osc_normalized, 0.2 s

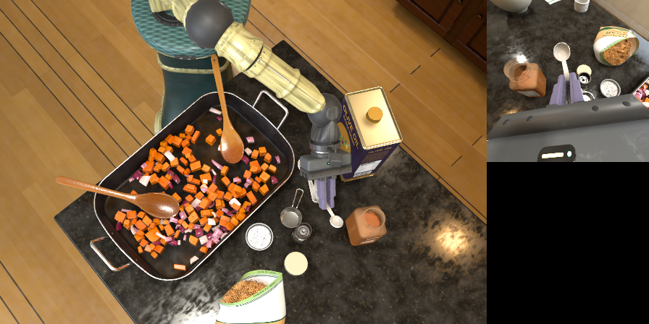R 637 426 179, 78 12 -61, 30 -93 21, 9. Camera 940 237 1239, -35 -1 -94, -5 100 1

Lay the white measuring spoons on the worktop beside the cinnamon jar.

[-0.023, 0.006, -0.034, 0.026, 0.029, -0.001, 1.00]
